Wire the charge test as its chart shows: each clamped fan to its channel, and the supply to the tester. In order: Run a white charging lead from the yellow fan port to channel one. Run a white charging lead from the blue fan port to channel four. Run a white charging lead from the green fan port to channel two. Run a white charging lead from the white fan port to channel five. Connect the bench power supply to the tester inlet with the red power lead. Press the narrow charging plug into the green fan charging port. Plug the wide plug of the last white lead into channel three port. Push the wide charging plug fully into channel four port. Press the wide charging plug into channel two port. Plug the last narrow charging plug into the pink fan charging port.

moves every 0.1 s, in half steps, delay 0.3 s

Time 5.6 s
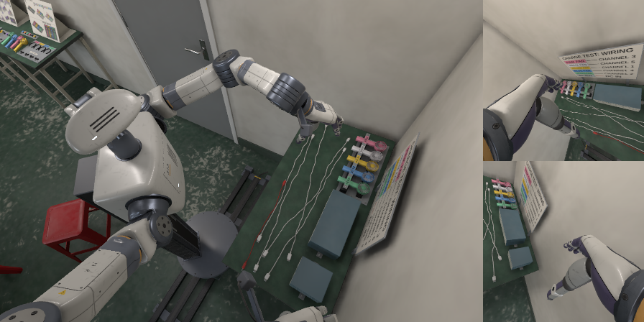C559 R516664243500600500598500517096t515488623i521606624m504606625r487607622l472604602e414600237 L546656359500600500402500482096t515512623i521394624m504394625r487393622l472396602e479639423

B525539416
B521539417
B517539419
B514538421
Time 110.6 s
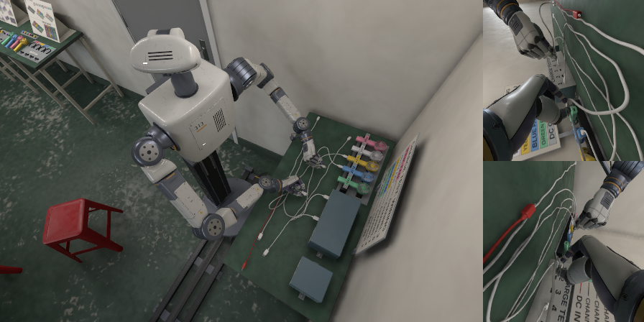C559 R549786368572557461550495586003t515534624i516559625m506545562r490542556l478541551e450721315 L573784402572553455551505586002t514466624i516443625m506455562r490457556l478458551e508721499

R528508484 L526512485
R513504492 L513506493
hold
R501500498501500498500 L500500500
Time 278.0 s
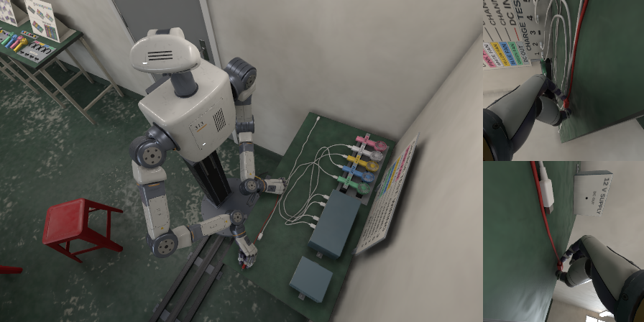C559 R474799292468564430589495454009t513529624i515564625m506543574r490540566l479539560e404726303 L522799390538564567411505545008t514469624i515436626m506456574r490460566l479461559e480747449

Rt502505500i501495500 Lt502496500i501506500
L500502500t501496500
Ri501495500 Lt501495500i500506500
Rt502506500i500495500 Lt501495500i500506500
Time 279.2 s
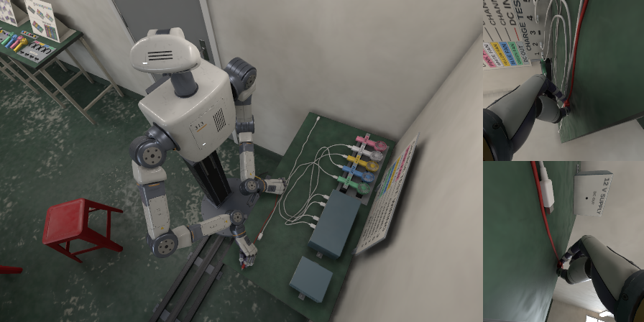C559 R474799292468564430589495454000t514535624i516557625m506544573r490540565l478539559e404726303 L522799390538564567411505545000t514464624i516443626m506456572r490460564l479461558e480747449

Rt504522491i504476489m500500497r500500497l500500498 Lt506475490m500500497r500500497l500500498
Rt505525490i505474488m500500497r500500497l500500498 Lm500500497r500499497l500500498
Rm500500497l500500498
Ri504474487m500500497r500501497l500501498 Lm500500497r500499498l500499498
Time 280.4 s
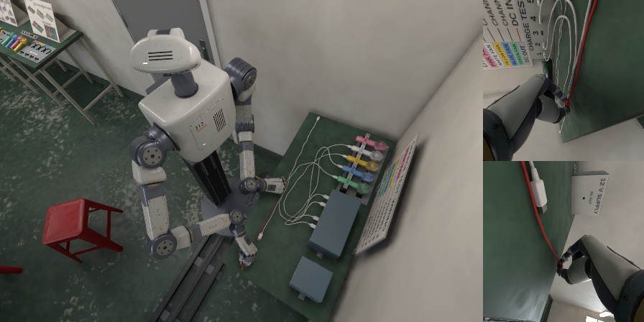C559 R474796292468564430589495454000t513536624i517557626m506545563r490541557l478542551e403725302 L522796390538564566411505546000t513464624i517443626m507455563r490458556l478459551e480747450

R517466505514464496500t502514496i502487495 L494468458500538500500t503488496r500499500
R518476503518462495500r500501500 L495478456500540500500
R518484503520464496500 L497484457500540500500
R518486503522464496500t503514495 L497488457500540500500
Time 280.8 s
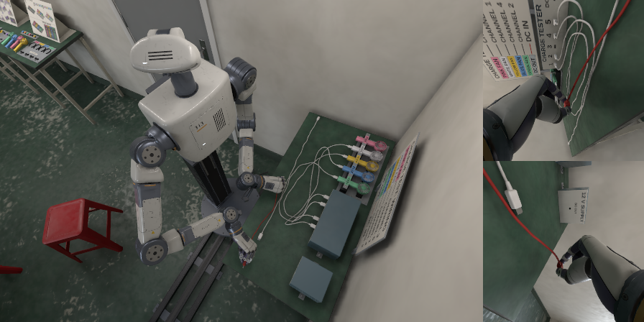C559 R476784293481568429595495470001t514535624i516556625m506545562r490543556l478542551e399718296 L522785384548564559420505560001t515465624i516443626m507455562r490457556l478459551e482747453

R518488503524464497500t503517494i503484494 L497492457500540500500
R518488502523464499500t503519493i503482493 L497492457500540500500e541496511
R519490500521462500500t504522492i504479491 L499492456500540500500
R523492501518462502500t504524490i505477489e497454476 L499494456500540500500t501486496i502514495
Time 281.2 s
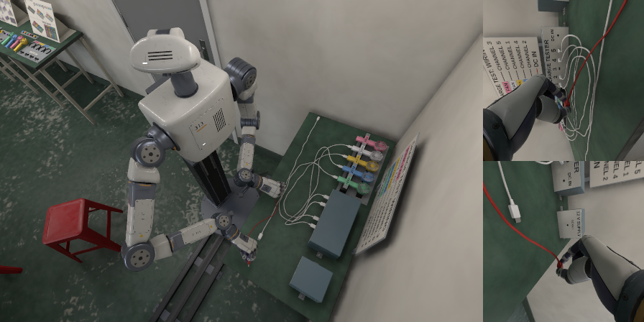C559 R481781294502579438600495497001t514535624i516557625m506545562r490543556l478542551e390706289 L522781374564564542443505582001t516465624i516443626m507455562r490457556l478458551e488746456

R523494501514462502500t504526489i505474488 L501496456499540502500
R527496502508460502500 L501498456499542502500t501487496i502513496
R524498503500460500500 L503498457499540502500t502484495i503516494
R526500504493460496500i505475487 L503500457500540500500t502482493i503519492
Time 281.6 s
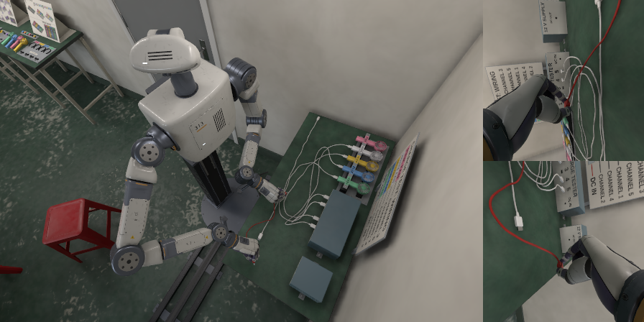C559 R485780295514585450598495519000t514536624i516556625m506545562r490543556l478542551e389699286 L521780365573564525464505593001t515465624i516443626m507455562r490457556l478458551e495746456

R524504503488462492500 L504500455500540500500t503479492i504521491
R525504501484464491500 L506502456499542502500t503476491i504523490
R522506503483466488500 L506504454499542502500t504474489i505525488
R524506503483468486500t505523491i504478490 L510506455499540502500t504473488i505526487e564478491
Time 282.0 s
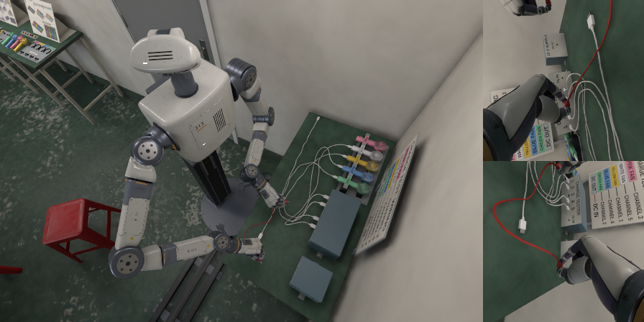C559 R491779296528584454589495546000t513536624i516556625m506545562r490543556l478542551e391694283 L522780355577564504492504600001t514465624i516444626m507455562r490457556l478458551e504744457

R524510503484468484500t505520493i504481492 L512506454500540500500e566476485
R528510498484468484500t505518494i503483493 L513506452500540500500t506474489e565474480
R531512495486466485500t505519492i500481491 L516510448499540502500e562472475
R536512492490464486500t506516494i496482492 L521514448499540502500e564468470
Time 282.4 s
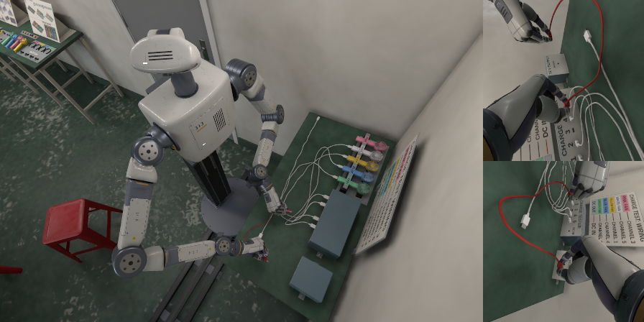C559 R497780296546575453575495566000t513536624i517556625m506545562r490543556l478542551e392697284 L524781345574564482520504598000t513464624i517444626m507455562r490457556l478458551e515741456

R547520485492468491500t507511496i499488495 L534520446499534502500e558468462
R555526478495474494500i500489496 L544524447499526502500e549470457
R557528472499484497500 L548526454499516502500
R550528474500492500500t505513496 L546524466
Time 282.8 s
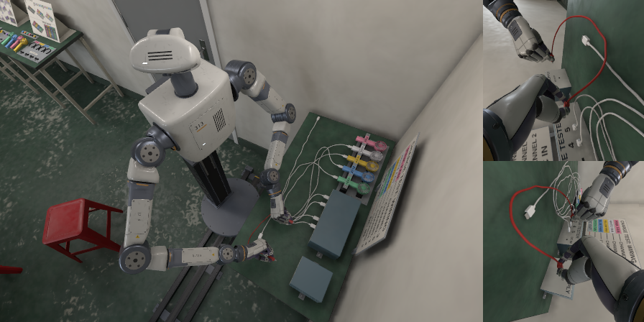C559 R504782296564566461556495583000t512536624i520556625m506545562r490543556l478542551e392705288 L527783334566564462547504588000t512464624i517444626m507455562r490457556l478458551e528735451

R538520478500498500500 L536520478500502500500
R528512484 L526514485t507477491i504523490
R513506492t501513496 Lt507484495i502515494
L505502497t506488496i502512495
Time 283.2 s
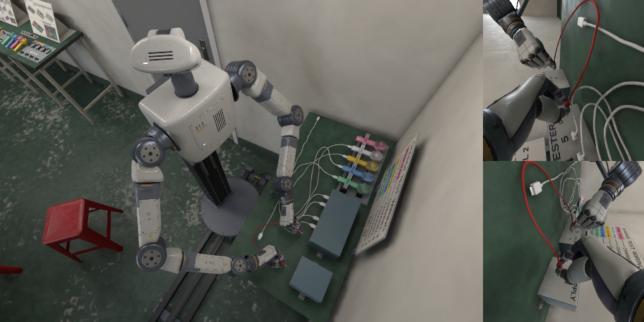C559 R515788291569565467547495588001t516535624i517557626m506545562r490543556l478542551e403711290 L536788325562565456555504584000t512464624i517444626m507455562r490457556l478458551e535731443

hold
Lt503487496
Lt501487496i502513496
hold
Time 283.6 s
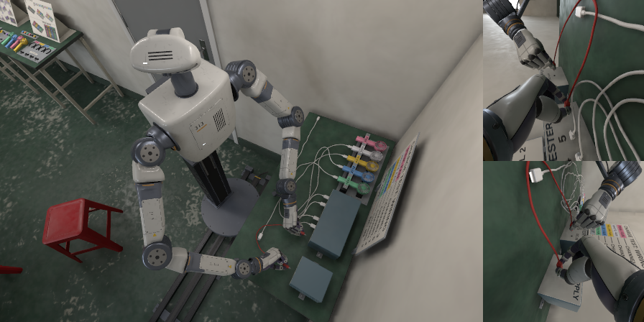C559 R518789289569565466547495588001t516535624i517557626m506545562r490543556l478542551e407713291 L538789324562565456555504583001t516465624i516443626m507455562r490457556l478458551e535730441

hold
hold
R509500497505504497500t501513496i501487495 L506500495495496503500t502486496i502514495
R517500493508506494500t501514496i502486495 L514498490490492505500t502485495
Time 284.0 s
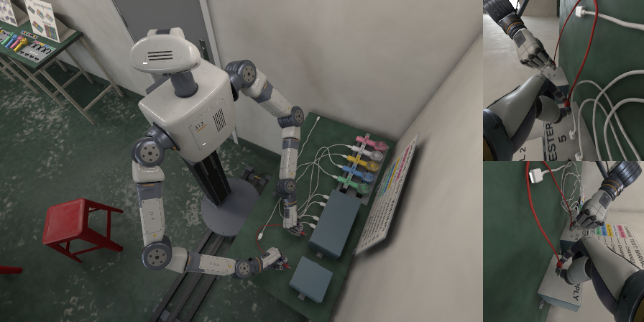C559 R518789289569565466548495588001t516535624i517557626m506545562r490543556l478542551e407713291 L538789324562565456555504583001t515465624i516443626m507455562r490457556l478458551e535730441

R521500492508506496500 L516500488492494506500i503515494
R518500489 L516500490
R516500490500500500500 L515500492
R513500493498498499500 L513500493503502497500
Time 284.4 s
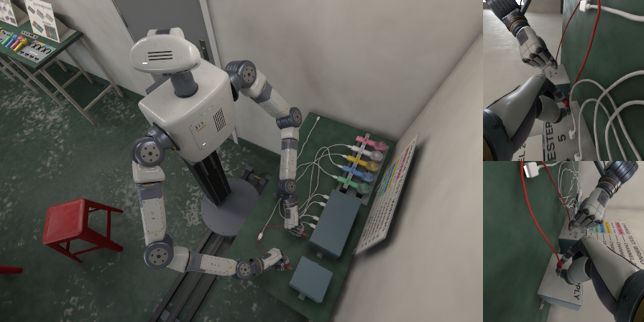C559 R520789288569564467550491586001t515535624i517557626m506545562r490543556l478542551e409715293 L540789322562564455552510585001t515465624i516444626m507455562r490457556l478458551e533732441

R508498494497498501500 L509500497503504497500
R504500495497498501500 L507500498503504497500
R504500495497498501500t502515495i502484494
Rt502518493i502481492 L504502499503502499500
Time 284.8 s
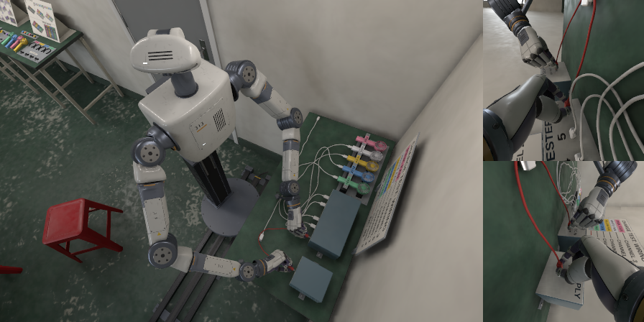C559 R523789287569564467550491586001t515535624i517557626m506545562r490543556l478542551e411715293 L543789321562564455553509585001t515465624i517444626m507455562r490457556l478458551e534731439

R504502495t502522492i503478490 L506502500503502499500t501485495
R504502495498500499500t503524490i505476488 L507502498503502499500t502483494i502516494
R506502495497498501500t503527488i505473486 L508502496503502499500t502480493i502519492
R508500494t504530486i506471485 L508502494503502497500t503477491i503522490
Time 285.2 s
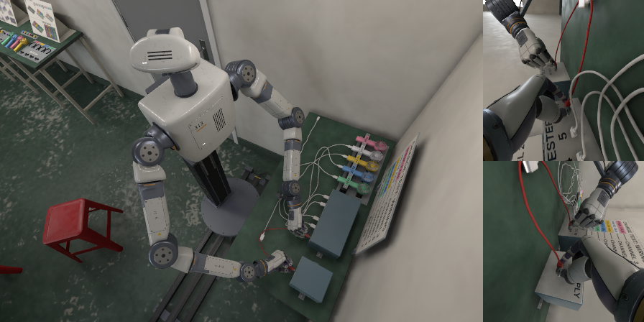C559 R523789287569564467549492587000t515535624i516557625m506545562r490543556l478542551e412714293 L543789321562564455554507584001t515465624i517444626m507455562r490457556l478458551e536730439

R508500494 L508502496503502499500t503475489i504525488
Lt504472488i506527487
Lt504469486i506530485
Lt504470486i505530484
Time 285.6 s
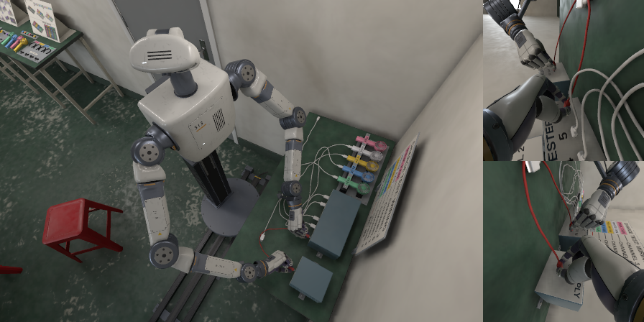C559 R523789286569565467548494588000t515536624i517556625m506545562r490543556l478542551e413714292 L543789320562564455556504583000t515465624i516444626m507455562r490457556l478458551e537729438

L508500496
R508500496501502498500t504534483i507467481 L508500496497498501500t505465482i507534480
R508502496503506497500i507466480 L508500494495494503500i507535479
R508502494505506497500t504535482 L511500493495494503500t505464482
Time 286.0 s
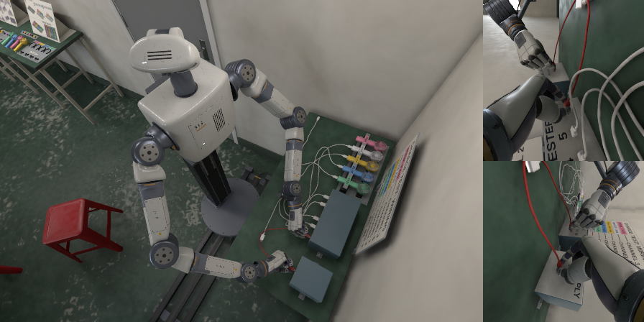C559 R523789286569565467548494588000t515536624i516556625m506545562r490543556l478542551e413714292 L544789321562564455556504583000t515464624i517444626m507455562r490457556l478458551e538728437

R511502493 L514502494
R514502490500500500500i507466479 L517502493501500498500
R516502490497498501500 L519504491503502499500
R516500490 L522504490503502499500
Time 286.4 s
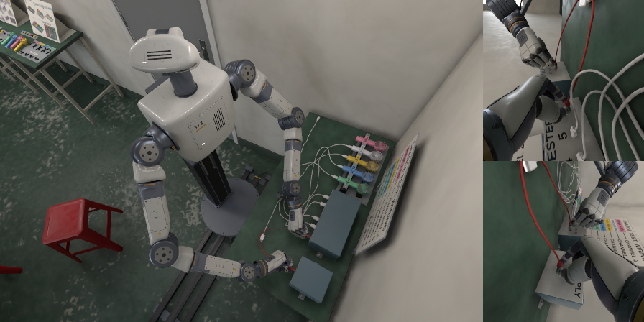C559 R523789286569564467550491586000t515536624i516556625m506545562r490543556l478542551e413715293 L544789320562564455554507584000t515464624i516444626m507455562r490457556l478458551e536730438

R516502490
R514502490498500499500
hold
hold
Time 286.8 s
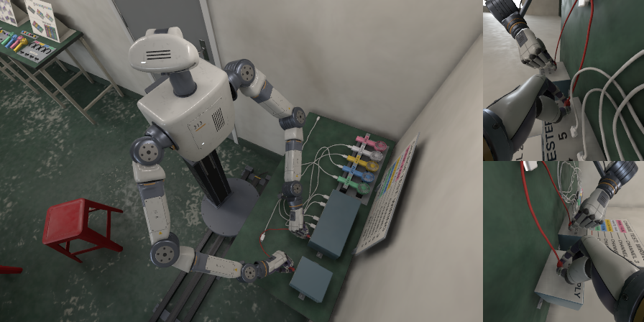C559 R524789286569565467549492587000t515536624i517556625m506545562r490543556l478542551e414715293 L544789320561565455555506583000t515464624i516444625m507455562r490457556l478458551e537729437

R518504489503504499500 L522502490
R521504486505506497500 L524502489498498499500t504463480i507536478
R522502484t504536481i507465479 L528504490
R522502484 L526506489501500498500
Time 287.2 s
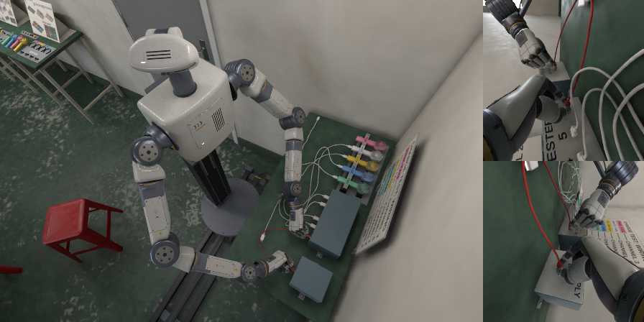C559 R524789286569564467549492587000t515536624i517556625m506545562r490543556l478542551e414715293 L544789320561565455555506583000t515464624i516444625m507455562r490457556l478458551e537728437

R517502486498500499500 L524504491
R517502485 L524506491
hold
hold
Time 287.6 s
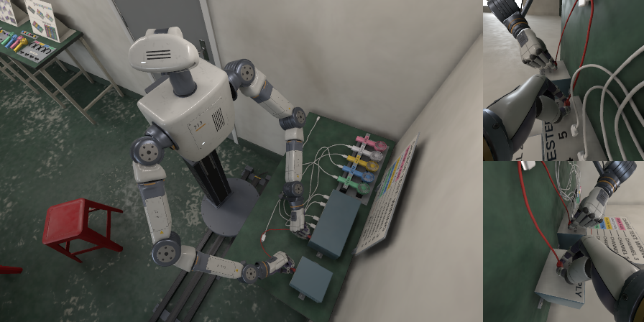C559 R525789285569564467550490586000t515536624i517556625m506545562r490543556l478542551e415716294 L545789319561564454555506583000t515464624i517444626m507455562r490457556l478458551e538728436

R509502492500500500500t502528488i505472486 L512504495t503472487i505529485
R503500499t500510497i501490496 L503500499500500500500t500490497i501511496
R503500499t500499500i500501500 L501500498t500501500i500499500
R503500499t500497500i500503500 Lt500503500i500497500
Rt501496500i500505500 Lt501504500i500495500
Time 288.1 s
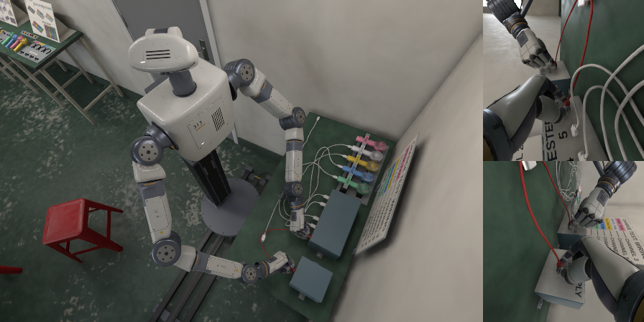C559 R525789285569564467550490586000t515536624i517556625m506545562r490543556l478542551e415716294 L545789320562564454555506583000t515464624i517444626m507455562r490457556l478458551e538728436

R500498500t500494500i499506500m500499505r500498503l501498502 L500498500t500506500i499493499m500501505r500502503l500500503
R497488501t500496500m500499504r500499503l500499503 L497492501t500504500m500501504r500503504l500501503
R490474505m500499507r500498506l501498506 L495482503i499497500m500501508r500501505l501502506
R477458514m500500504r500499504l500499503 L489470507i499500500m500500505r500501503l500501504
